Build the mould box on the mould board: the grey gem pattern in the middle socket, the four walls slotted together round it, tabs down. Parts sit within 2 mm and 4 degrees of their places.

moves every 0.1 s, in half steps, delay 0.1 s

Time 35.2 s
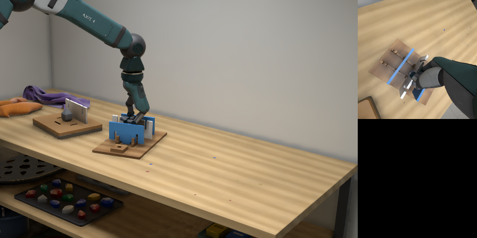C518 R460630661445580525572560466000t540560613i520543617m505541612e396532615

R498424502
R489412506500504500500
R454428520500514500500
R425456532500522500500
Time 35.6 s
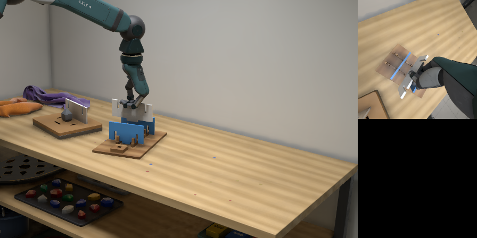C518 R459615661446580526572560465000t540560613i520544617m505541612e392527613

R441480524500518500500
R476494508
R500500500
hold
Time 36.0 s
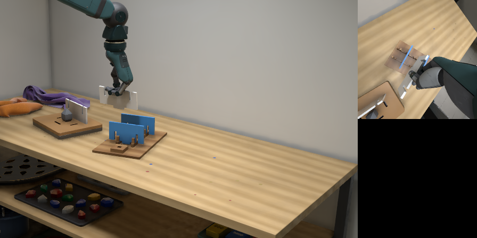C518 R449609666449580532568560458000t540560613i520544617m505541612e384520612

R491500505500502502500
R451500522497512504500
R410500541495524505500
R383498551493530505500
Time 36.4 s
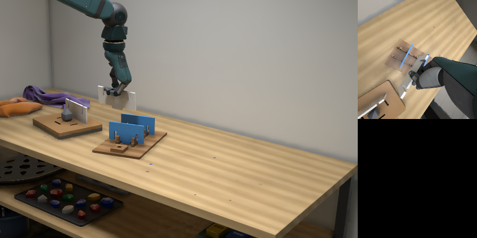C518 R445609667449579533565561455000t540560613i520544617m505541612e382519612

R381498552493530505500
R385498551491528505500
R385498551491528503500
R390500548491524503500
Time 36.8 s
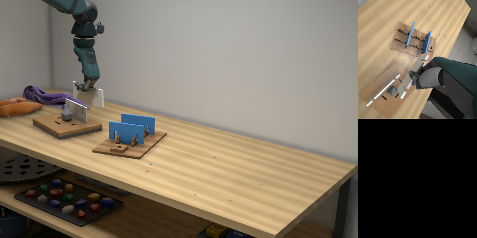C518 R421609678455580540552560439000t540560613i520544617m505541612e370514614

R401502543492520501500
R425510534492516501500
R447518523494512501500
R476526512
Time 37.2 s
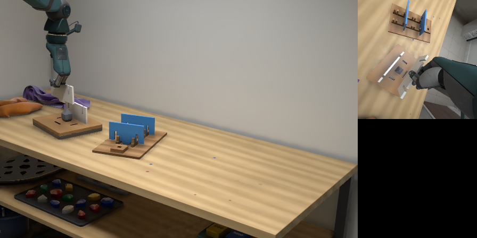C518 R400610688461582542541556428000t540560613i520544617m505541612e362513617

R493528503
R502520498
R502510498
R500504500
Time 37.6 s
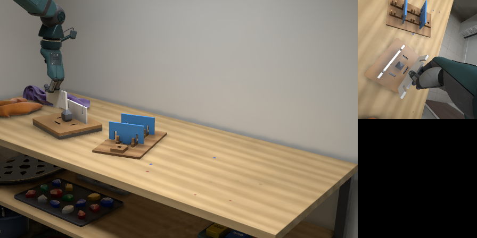C518 R397615689462583541540555426000t540560613i520544617m505541612e362514620

R500502500
hold
hold
R498518500502500498500
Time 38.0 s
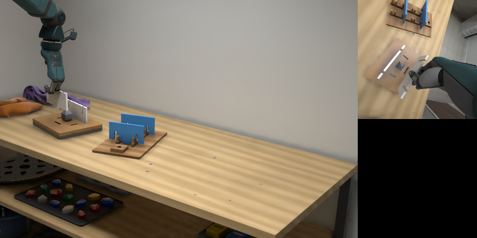C518 R397616689462583541540555427000t540560613i520544617m505541612e362514620

R496536499505500497500
R496544499
R498542500
R500536500
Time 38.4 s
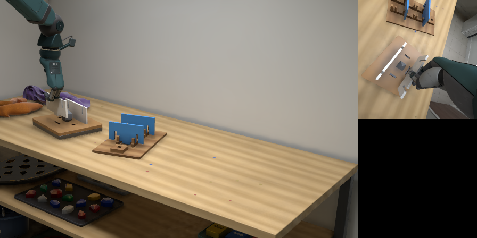C518 R397623689463582543540556428000t540560613i520544617m505541612e363515621

R500530500
R500522500
R502518500
R502512500
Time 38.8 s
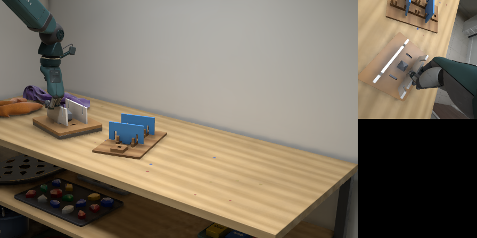C518 R397629689463582543540556428000t540560613i520544617m505541612e364517624

R500506498
R498502500
hold
hold
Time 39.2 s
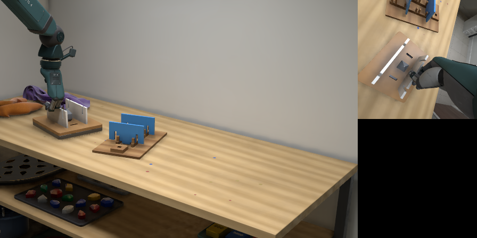C518 R397630689463582543540556428000t540560613i520544617m505541612e365517624

hold
Rt505487506i500501500
Ri500501500
Rt505487505i500500501
Rt505488503i500499500
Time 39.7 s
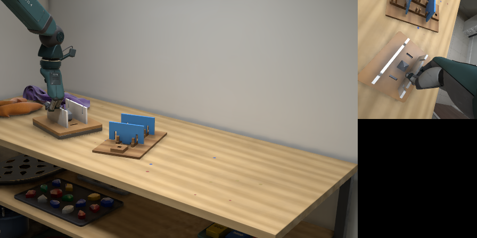C518 R397630689463582543540556428000t544549618i520544617m505541612e365517625

Rt502497501i500499500
Rt500503499
Rt500506498
Rt500505499
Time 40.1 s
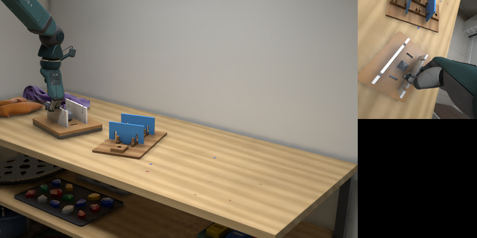C518 R397630689463582543540556428000t547546619i520544617m505541612e365517625

Rt500502499
hold
hold
R498494498t506501498
R499486496
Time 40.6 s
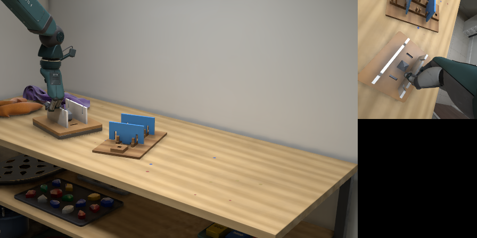C518 R397630689463582543540556428000t547549617i520544617m505541612e365517625

R508466487502496500500t506501498
R528452479502492500500t505500498
R564464459504486501500t505500498
R594490441506480501500t504500498
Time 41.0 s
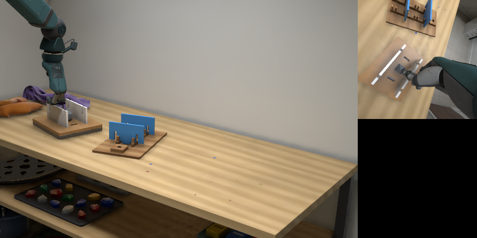C518 R400623686461582543543557430000t555550615i520544617m505541612e364515621

R607506432506476501500
R608508430506474499500
R606506429506472499500
R606506431507472497500
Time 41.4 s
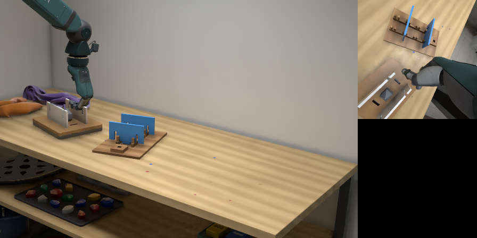C518 R422623671453580539554560441000t558550613i520544617m505541612e372516615

R607508432507470497500
R607508432505470495500
R609508432505468495500
R603506437503468494500
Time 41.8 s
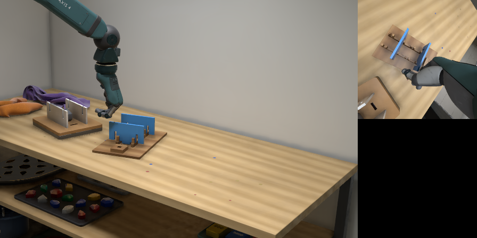C518 R444624657447579531567561457000t558550613i520544617m505541612e384520611

R564504459503480496500
R523502484
hold
R498500502500500500500
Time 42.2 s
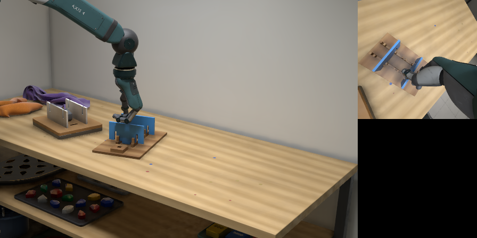C518 R456625649445580525572560466000t558550613i520544617m505541612e391524608

hold
Rt494509497m500503504
Rt493512495
Rt494510496m500503503
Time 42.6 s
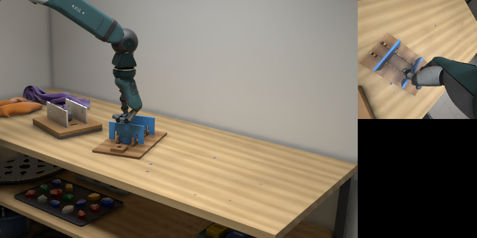C518 R455625649445580525572560466000t555554612i520544617m505543614e391524608

hold
hold
hold
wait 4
R502512500t500500501
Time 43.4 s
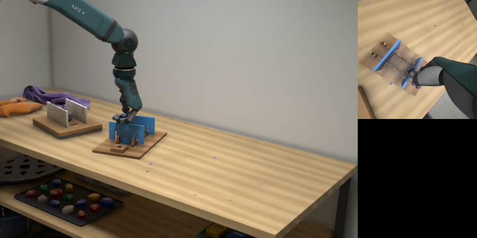C518 R455625649445580525572560466000t551561609i520544617m505545616e391524608

R502524500
R502528500
R500524500t500499500
R500518502
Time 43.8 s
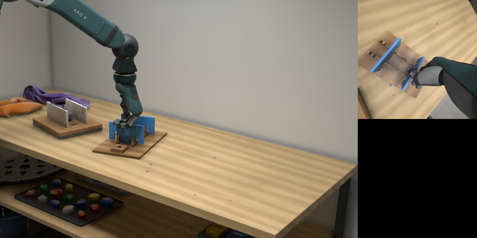C518 R456629650445580525572560466000t551561610i520544617m505545616e393526609

R501510504
R503504505
hold
hold
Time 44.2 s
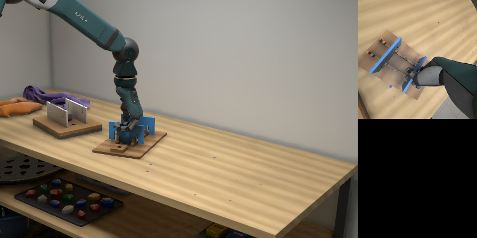C518 R456631650445580525572560466000t551560609i520544617m505545616e394527610

hold
Rt493500502
hold
Rt493500502
Rt493500502
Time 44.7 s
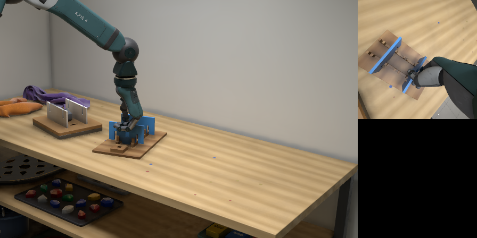C518 R456631650445580525572560466000t545560611i520544617m505545616e394527610

Rt493500502
Rt492500502i500499500
Rt492500502i500498500
Ri500497500
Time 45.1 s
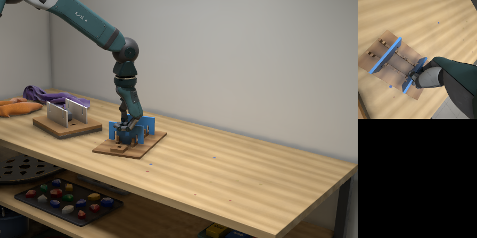C518 R456631650445580525572560466000t540560613i520544618m505545616e394527610

hold
Rt494501502
Rt495501501
hold
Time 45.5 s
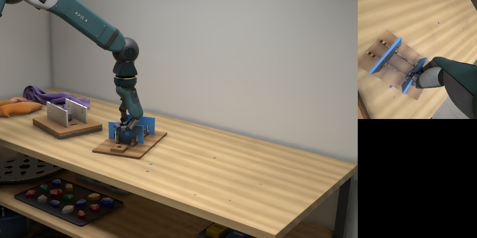C518 R456631650445580525572560466000t540559615i520543619m505545616e394527610

R500500500
R500492500
R500480500
R500460500
R498444502
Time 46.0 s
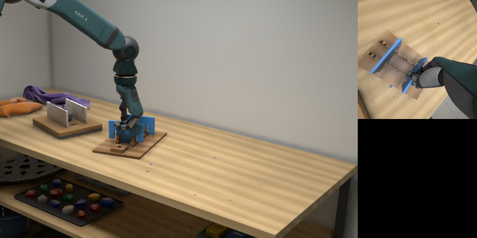C518 R456630650445580525572560466000t541559614i520543619m505545616e393526609

R497424504500498500500
R490412508500492500500
R460428530500472500500
R434456551500454502500
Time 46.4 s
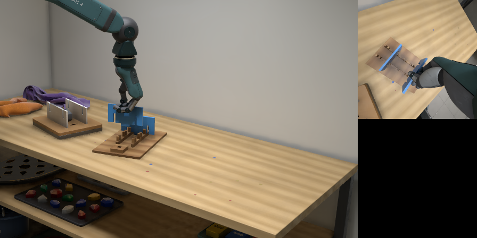C518 R455615651445580524573560468000t541559614i520543619m505545616e388521607

R448480542500462502500
R481494517
hold
hold
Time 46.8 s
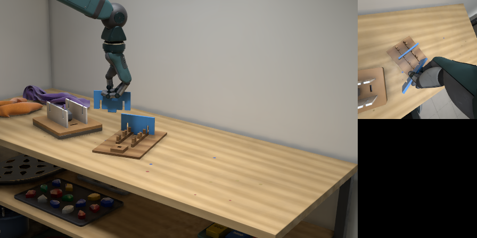C518 R446609658441580511578560485000t541559614i520543619m505545616e382518609

R464500530500474500500
R427500558500448500500
R408500571500436500500
R411500570500436500500
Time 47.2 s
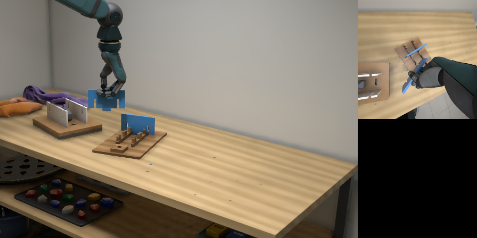C518 R439609663439580500580561499000t541559614i520543619m505545616e380518611

R418500563500438500500
R425502558500444500500
R437506548500454500500
R453512536500466500500
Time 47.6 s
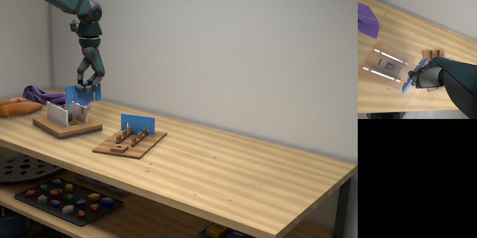C518 R421609675445580474572560534000t541559614i520543619m505545616e373517617

R474518520500480500500
R488522508500492500500
R498518502
R500510500
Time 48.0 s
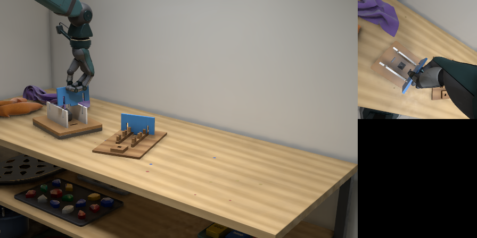C518 R415613680450580465565561545000t541559614i520543619m505545616e371518620

R500504500
R500502500
hold
hold
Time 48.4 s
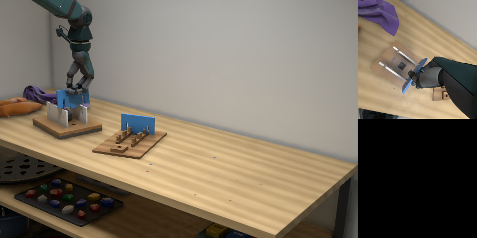C518 R415614680450580465565561545000t541559614i520543619m505545616e372518621

hold
R501504496
R501512494502498498500
R501524494
R500532498500500500500
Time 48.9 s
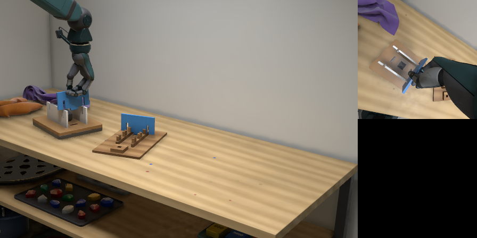C518 R415616679451580466566560546000t541559614i520543619m505545616e372518620

R500534500
R502532500
R502526498
R503524496
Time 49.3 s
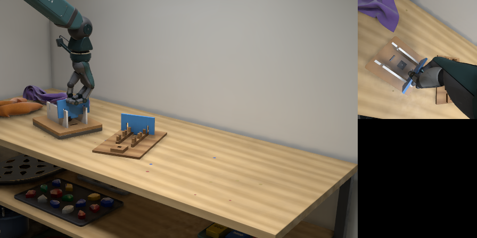C518 R415623679451580465565560546000t541559614i520543619m505545616e374520622

R503522496
R503522496
R500522500
R498520502
